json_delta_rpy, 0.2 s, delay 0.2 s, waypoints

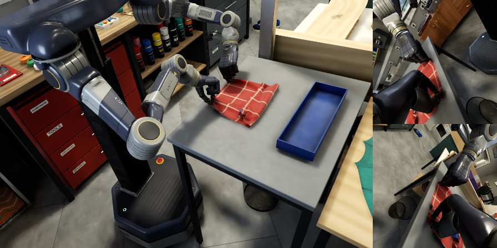R 344 138 17, 30 -8 -95, 25 97 0, 0, tips 15 39 122, 17 53 123, 7 45 63, -11 43 56, -22 42 51. L 366 298 17, 32 -1 -95, 4 100 0, 0, tips 16 -40 122, 17 -55 123, 7 -45 63, -10 -42 56, -22 -42 51. Base. Camera 735 -605 691, -43 60 -68, 87 47 -13

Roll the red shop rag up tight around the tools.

{"right": {"position": {"x": 22.3, "y": 0.7, "z": 50.0}, "rotation": {"roll": 0.0, "pitch": -0.1, "yaw": -0.2}, "thumb": {"thumb_x": 1.0, "thumb_y": 2.0, "thumb_z": 0.0}, "index": {"index_x": 0.0, "index_y": -1.0, "index_z": 0.0}, "middle": {"middle_x": -0.1, "middle_y": -1.2, "middle_z": 1.2}, "ring": {"ring_x": 0.8, "ring_y": -1.4, "ring_z": 1.5}, "little": {"little_x": 0.8, "little_y": -0.8, "little_z": 0.5}}, "left": {"position": {"x": 22.3, "y": 0.7, "z": 50.0}, "rotation": {"roll": 0.0, "pitch": -0.1, "yaw": -0.5}, "thumb": {"thumb_x": 0.0, "thumb_y": -2.0, "thumb_z": 0.0}, "index": {"index_x": 0.0, "index_y": 2.0, "index_z": 0.0}, "middle": {"middle_x": 0.0, "middle_y": 0.0, "middle_z": -1.0}, "ring": {"ring_x": -1.0, "ring_y": -1.0, "ring_z": -1.0}, "little": {"little_x": 0.4, "little_y": 0.3, "little_z": 0.8}}, "base": {"forward": 0.2, "left": -0.5, "turn_left": 0.0}}
